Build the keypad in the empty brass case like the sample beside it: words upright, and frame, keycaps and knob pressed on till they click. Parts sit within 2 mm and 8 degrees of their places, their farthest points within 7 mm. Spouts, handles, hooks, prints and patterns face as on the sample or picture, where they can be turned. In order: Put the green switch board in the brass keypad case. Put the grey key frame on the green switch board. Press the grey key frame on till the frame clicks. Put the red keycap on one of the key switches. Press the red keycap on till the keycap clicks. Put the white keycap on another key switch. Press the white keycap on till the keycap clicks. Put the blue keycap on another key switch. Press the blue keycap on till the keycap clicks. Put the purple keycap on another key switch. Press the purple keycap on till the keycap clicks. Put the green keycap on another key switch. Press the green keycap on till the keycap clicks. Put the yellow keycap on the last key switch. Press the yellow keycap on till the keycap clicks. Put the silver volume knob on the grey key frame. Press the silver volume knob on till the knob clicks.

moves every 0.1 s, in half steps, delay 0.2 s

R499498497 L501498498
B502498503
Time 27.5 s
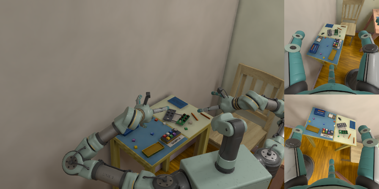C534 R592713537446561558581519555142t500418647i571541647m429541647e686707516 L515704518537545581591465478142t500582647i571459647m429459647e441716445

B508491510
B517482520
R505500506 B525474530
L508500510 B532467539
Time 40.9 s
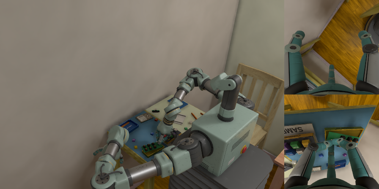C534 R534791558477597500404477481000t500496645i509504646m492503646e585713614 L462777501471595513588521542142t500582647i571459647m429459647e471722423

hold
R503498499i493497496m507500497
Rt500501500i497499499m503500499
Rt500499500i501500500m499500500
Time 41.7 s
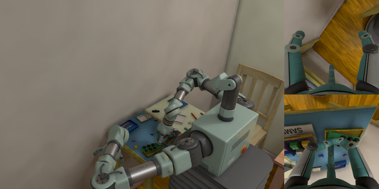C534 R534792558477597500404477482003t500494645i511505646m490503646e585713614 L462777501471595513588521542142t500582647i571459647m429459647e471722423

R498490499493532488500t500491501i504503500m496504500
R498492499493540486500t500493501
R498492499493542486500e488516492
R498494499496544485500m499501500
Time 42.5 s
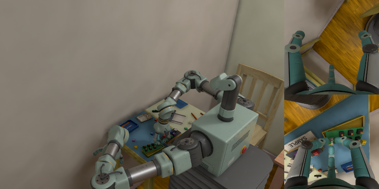C534 R532790558493600500404493525020t500482646i516509646m484509646e581715611 L462777501471595513588521542142t500582647i571459647m429459647e471722423

R501498498498542492500
R500498500499538494500
R501498498501530496500
R501498498501520498500
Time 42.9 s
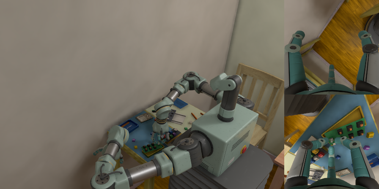C534 R532790558499600500414499551020t500482646i516509646m484509646e579717609 L462777501471595513588521542142t500582647i571459647m429459647e471722423

hold
hold
hold
R503504499500498500500t500503500i497498500m503499500
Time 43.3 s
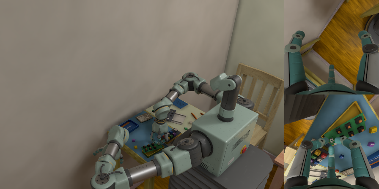C534 R532790558500600501420500560020t500482646i516509646m484509646e578718609 L462777501471595513588521542142t500582647i571459647m429459647e471722423

R503510499500496500500t500504500i496498500m504498500
R503512499i496498500
R503508499t500504500i496498500m504498500
Rt500504500i496498500m504498500
Rt500504500i496498500m504498500
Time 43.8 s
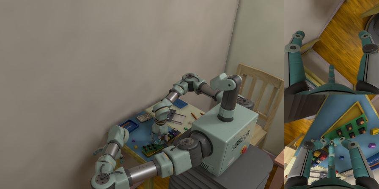C534 R532792558500600501419500559013t500486646i512507647m487507646e578718609 L462777501471595513588521542142t500582647i571459647m429459647e471722423

Rt500504500i495497500m504498500
Rt500504500i495497500m504498500
Rt500502501i499500500m500499500
Rt500502499i496498497m504497497
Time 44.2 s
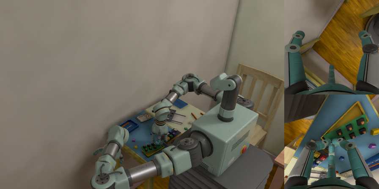C534 R532792558500600501419500559004t500491646i508505647m491505647e578719609 L462777501471595513588521542142t500582647i571459647m429459647e471722423

Rt500505496i491495494m509495494
hold
Rt500505497
Rm508496496
hold
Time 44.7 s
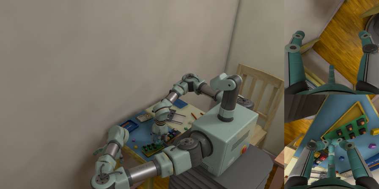C534 R532792558500600501419500559002t500491646i507504647m492505646e578719609 L462777501471595513588521542142t500582647i571459647m429459647e471722423

hold
R504494501501500503500
R504492501501498503500
R504490501502492504500
R503492499503484502500
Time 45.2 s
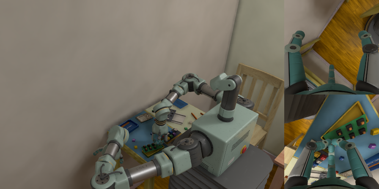C534 R532792558500600501419500559002t500491646i507504646m492504646e578719609 L462777501471595513588521542142t500582647i571459647m429459647e471722423

R503494499502474501500
R503496499500466500500
R504498501500466500500
R504498501500472500500
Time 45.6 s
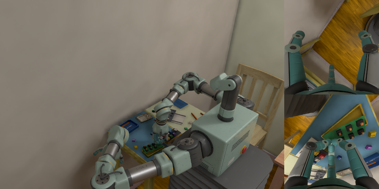C534 R532791558498600502413498549002t500491646i507504646m492504646e578717609 L462777501471595513588521542142t500582647i571459647m429459647e471722423

R503498499500482500500
hold
R503498499
hold
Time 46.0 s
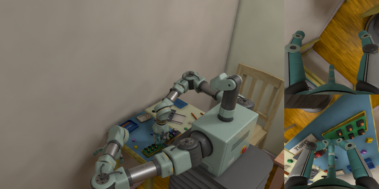C534 R532791558498600502406498535002t500491646i507504646m492504646e578715609 L462777501471595513588521542142t500582647i571459647m429459647e471722423

hold
hold
hold
R504496501
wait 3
R503496499501496506500
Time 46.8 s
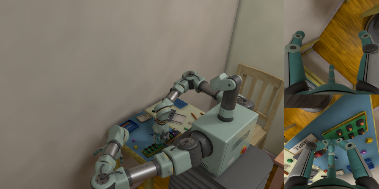C534 R533791558498600502406498534002t500491646i507504646m492504646e578715609 L462777501471595513588521542142t500582647i571459647m429459647e471722423

R503496499502494511500
R504500498502494511500e508510506
R504502498502496508500
hold
R502500501
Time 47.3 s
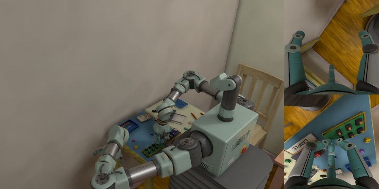C534 R533791558494600503405493532002t500491646i507504646m492504646e579715609 L462777501471595513588521542142t500582647i571459647m429459647e471722423

hold
hold
hold
R504498501499502504500
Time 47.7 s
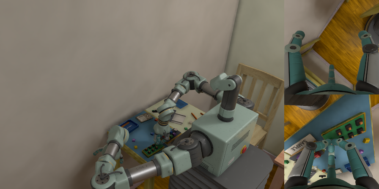C534 R532792558492600503405492531002t500491646i507504646m492504646e580716610 L462777501471595513588521542142t500582647i571459647m429459647e471722423

R506502499500504507500
R504504498
R503506499
R503506499
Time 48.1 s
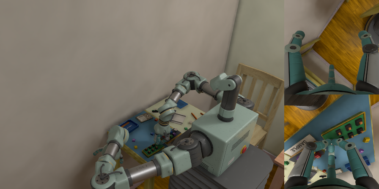C534 R533792558490599503406489532002t500491646i507504646m492504646e580717610 L462777501471595513588521542142t500582647i571459647m429459647e471722423

R503508499
hold
hold
hold
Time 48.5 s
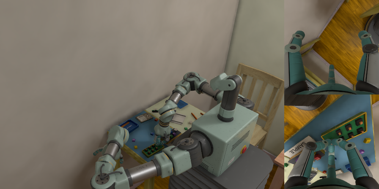C534 R533794558489599503406489533002t500491646i507504647m492505646e581718610 L462777501471595513588521542142t500582647i571459647m429459647e471722423

Rt500504498i494497497m506497497
Rt500501499i498499499m502499499
Rt500499500i501500500m499500500
Rt500498500i502501500m498501500
R502494501t500497500i503502500m497502500
R503488502t500496500i504502500m496502500
R503478502501500503500t500488500i511507500m490506500
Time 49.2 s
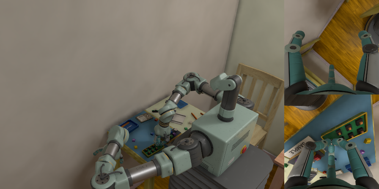C534 R533794558489599503406489533005t500489646i509505647m490505647e580718610 L462777501471595513588521542142t500582647i571459647m429459647e471722423

R505468506499504504500t500480501i517510500m484510500
R513456528500520510500t500475501i522513500m479513500
R519450557500538517500t500473500i524514500m476514500
R530454588500558524500i518511500
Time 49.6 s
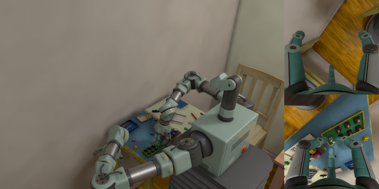C534 R533790559487599503407487534035t500473647i521512647m478512647e581716611 L462777501471595513588521542142t500582647i571459647m429459647e471722423

R537464610498572528500
R541476622496582527500e620516550
R538484625494584523500m498501500e616522540
R537492627492584516500e608528530
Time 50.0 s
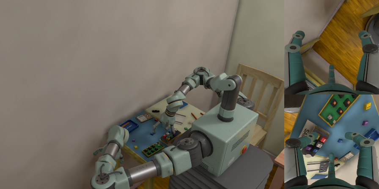C534 R538783575475596510428475565081t500451646i542524647m459524647e596713619 L462777501471595513588521542142t500582647i571459647m429459647e471722423

R535494626489584512500e593520520
R537502627486584507500e583522513
R535510626483582500500
R534520625475580490500
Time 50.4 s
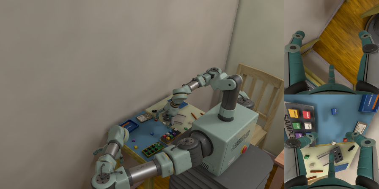C534 R543781595473595518468474591082t500451646i543525647m458524647e616717625 L462777501471595513588521542142t500582647i571459647m429459647e471722423

R529528617468576483500
R525544592467560478500
R515552563470542477500
R507548532479520481500
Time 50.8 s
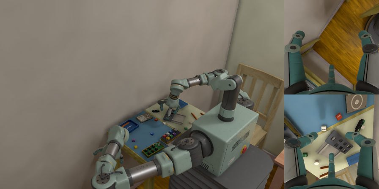C534 R550786620488599512523491597082t500451646i543525647m457524647e626720626 L462777501471595513588521542142t500582647i571459647m429459647e471722423

R505536513489508488500
R503518502
hold
hold
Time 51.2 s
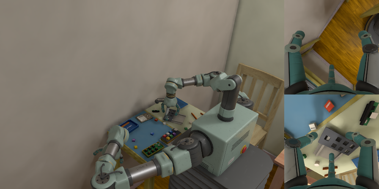C534 R552794626499600500535500594082t500451646i543525647m457524647e622724625 L462777501471595513588521542142t500582647i571459647m429459647e471722423

hold
R501498498
hold
hold
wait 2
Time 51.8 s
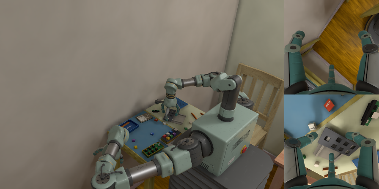C534 R552795626500600500535500594082t500451646i543525647m457524647e622724625 L462777501471595513588521542142t500582647i571459647m429459647e471722423

R503506499499502502500t500505500i496497500m504498500
R503514499
R502518501t500505500i496497500m504498500
R502512501t500505500i496498500m504497500
R501506498t500505500i495498500m504497500
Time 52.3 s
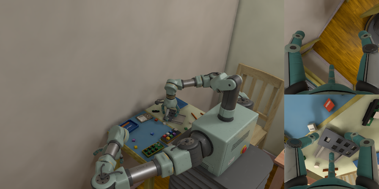C534 R552797626500600500536500593075t500455646i540523647m460523647e622725625 L462777501471595513588521542142t500582647i571459647m429459647e471722423

Rt500505500i495497500m504497500
Rt500505500i495497500m504498500
R503498499t500500501i499499500m501500500
Rt500503500i495497499m505497499
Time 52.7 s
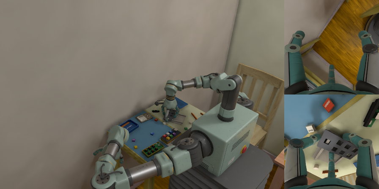C534 R552798626499600500536500593066t500460647i536521647m464520647e622727625 L462777501471595513588521542142t500582647i571459647m429459647e471722423

Rt500507498i490494497m510495497
Rm509495498
R503494499i491495498
R501482498502500501500i491496498
R501466496505504503500
R498442482513524513500
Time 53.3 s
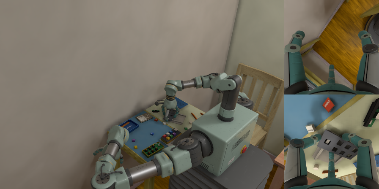C534 R552798626500600500536500593063t500461646i535520647m465520646e622727625 L462777501471595513588521542142t500582647i571459647m429459647e471722423

R495426465518548524500e527492504
R491430446518574534500e530510501
R487446433514592541500e514526497
R482462427502604543500e499538494
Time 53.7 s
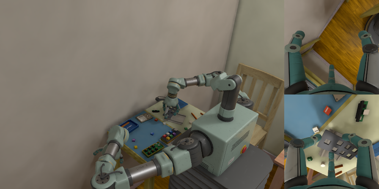C534 R551789624493600507548497588063t500461646i534520647m465519646e625724626 L462777501471595513588521542142t500582647i571459647m429459647e471722423

R480470423491610542500e478544490
R478476422478612536500e463550487
R477480419470612530500
R478486422465610527500
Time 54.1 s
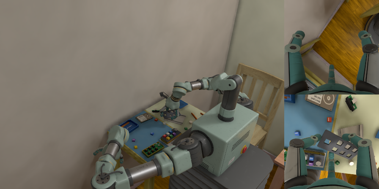C534 R547781610476595521592515536063t500461646i534520646m465519646e627729625 L462777501471595513588521542142t500582647i571459647m429459647e471722423

R478488422463606526500e443536481
R478492425464606524500e444512486
R480492426464606521500t500505499m509497498e443500488
R480494426462606520500e443492488
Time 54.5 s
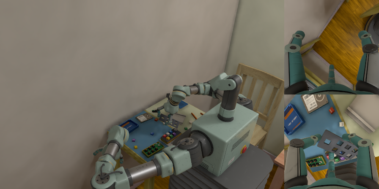C534 R542778596473594518589532466063t500461646i534520646m465519646e617738622 L462777501471595513588521542142t500582647i571459647m429459647e471722423

R481498424460606519500e444498483
R478500425460606519500e444494483
R480504423459608518500e443496481
R480508423459610514500e438500474
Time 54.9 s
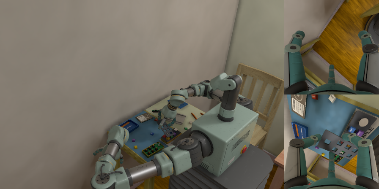C534 R538778584472595515550528418063t500461646i535520647m465520646e607737620 L462777501471595513588521542142t500582647i571459647m429459647e471722423

R478512422457612507500e434496472
R477518424459612496500e428490468
R477528427462612481500e422508454
R479542435469600471500e429536444
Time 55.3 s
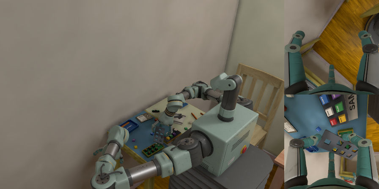C534 R533780568473596509475503403063t500461646i535520647m465520646e595736615 L462777501471595513588521542142t500582647i571459647m429459647e471722423

R483558450478578465500e443552445
R493562468487548472500
R498552484494524481500
R502530497
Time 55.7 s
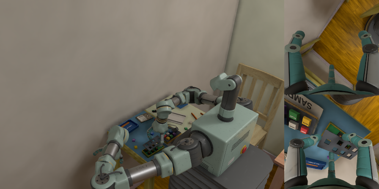C534 R530789557494600502426497433063t500461646i535520647m465520646e582740607 L462777501471595513588521542142t500582647i571459647m429459647e471722423

R502514501
hold
R503498499
hold
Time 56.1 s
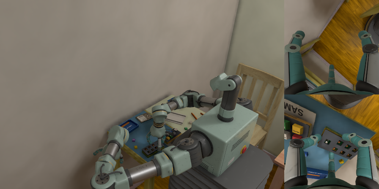C534 R529795556500600500421500438063t500461646i535520647m465520646e580745603 L462777501471595513588521542142t500582647i571459647m429459647e471722423

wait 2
R503498502502502501500
Ri491497498
R506500502
R504502501
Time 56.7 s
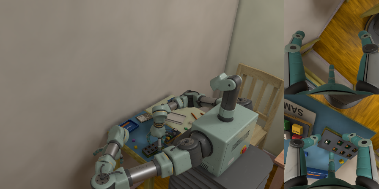C534 R529795556500600501421500438063t500461646i535520647m465520646e580745603 L462777501471595513588521542142t500582647i571459647m429459647e471722423

R504504501
R503504499
R503504499
R503504499
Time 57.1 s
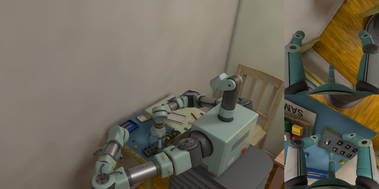C534 R530796556500600501421500439063t500461646i535521646m465520646e581746603 L462777501471595513588521542142t500582647i571459647m429459647e471722423

hold
hold
hold
Rt500504499i493497499m507497499
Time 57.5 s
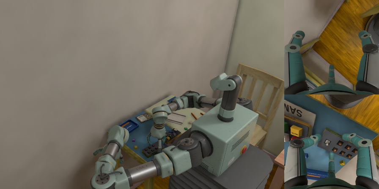C534 R530797556500600501421500439063t500461646i534520646m465520646e581746603 L462777501471595513588521542142t500582647i571459647m429459647e471722423

Rt500501500i498499500m502499500
R501496498t500499500i501500500m499500500
R501494498t500498500i502501500m498501500
R503486499t500497500i503502500m497502500
R503476499t500497500
R503472499
R503474499t500498500
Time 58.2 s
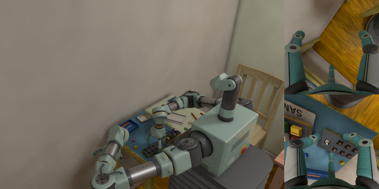C534 R530796556500600501421500439068t500459646i537521647m463521647e581746603 L462777501471595513588521542142t500582647i571459647m429459647e471722423

Rt500498500
Ri501500500
hold
hold
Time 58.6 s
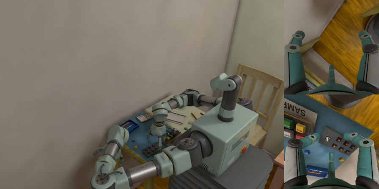C534 R530792556500600501421500439072t500456646i538522647m461522647e580743604 L462777501471595513588521542142t500582647i571459647m429459647e471722423

R499494497500476500500t500508500i493496500m508496500
R495492494500450500500t500512500i490494500m511495500
R490492490498420499500t500512500i489494500m511494500
R486496488498400499500t500502500i498499500m502499500
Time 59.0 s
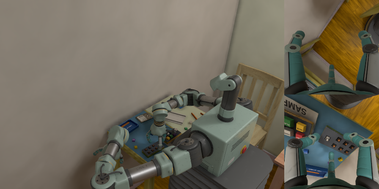C534 R530792555500600501426500433066t500459646i536521647m464520647e580743604 L462777501471595513588521542142t500582647i571459647m429459647e471722423

R487498487498390499500t500508498i489494497m511494497
R487498487500394500500t500503500i497498500m503498500
R491498489500416500500t500504500i496498500m503498500
R493500493500440500500t500504499i494496498m506496498
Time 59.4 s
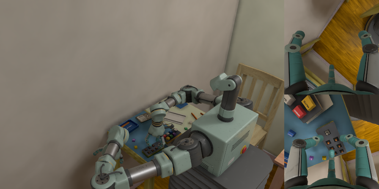C534 R527791554500600500470500405049t500467646i528516646m472516646e576736604 L462777501471595513588521542142t500582647i571459647m429459647e471722423

R498506496500466500500t500515494i481489491m519489491
R503512499t500502500i496498499m504498499
R504514501t500496502i507504503m493504503
R502514501t500492504
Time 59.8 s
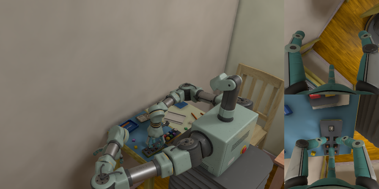C534 R525792552501600500514500401020t500479643i514508642m486508642e574732603 L462777501471595513588521542142t500582647i571459647m429459647e471722423

R502516501i507504503
R503518499
R503522499i502501501
R503528499t500498500
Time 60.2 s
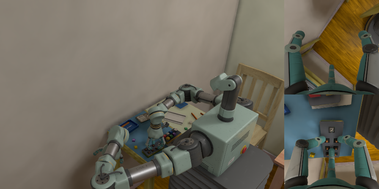C534 R525794552500600500514500401037t500473646i523513646m477513646e574733602 L462777501471595513588521542142t500582647i571459647m429459647e471722423

Rt500498501i503502502m497502502
R503528499498500499500m496502502
Rt500500501i499500501m500500501
Rt500504499i494497499m505497499
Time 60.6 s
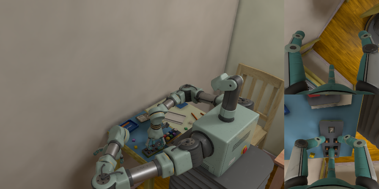C534 R525795552500600501514501401037t500472646i523513645m477513645e574734602 L462777500471595513588522542142t500582647i571459647m429459647e471722423

Rt500508498i490495497m510494497
Ri489495497
R503530499t500506499i493496498m506496498
R504534498t500502500i497498500m497502501
hold
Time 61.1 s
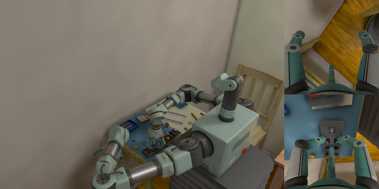C534 R525795552500600501514501401029t500474645i521513644m486508643e574734602 L462777501471595513588521542142t500582647i571459647m429459647e471722423

hold
hold
R504498498
R504466498
R503450502496498502500
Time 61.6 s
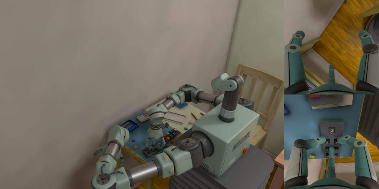C534 R525795552500600502514502401031t500474644i521513643m483509643e573734602 L462777500471595513588521542142t500582647i571459647m429459647e471722423

R505444513500492507500t500496502i505503502m493504503
R511454544505470518500t500496502
R515462578511450527500i505503502
R511476573511454522500
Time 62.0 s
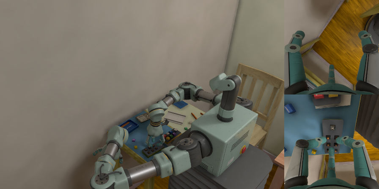C534 R525789553499600501516501401031t500475645i519511645m481511645e574729604 L461777501471595513588521542142t500582647i571459647m429459647e471722423

R506488541507474512500
hold
hold
hold
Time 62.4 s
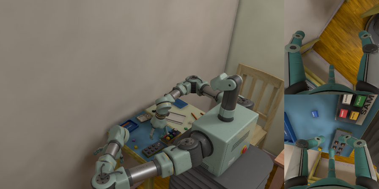C534 R526784564487599504539509408040t500472646i524514646m476514647e584724612 L462777501471595513588522542142t500582647i571459647m429459647e471722423

hold
hold
Ri500499500m501499500
Rt500505499i494496498m507496498
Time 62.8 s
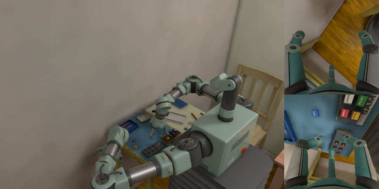C534 R526784564486599504540510409040t500472646i524514646m475514647e584724612 L462777500471595513588521542142t500582647i571459647m429459647e471722423

Rt500501500i499500500m501499500
Rt500507498i492495497m509495497
R503498502500498500500t500500501i501501501m499501501
R503496514502490501500
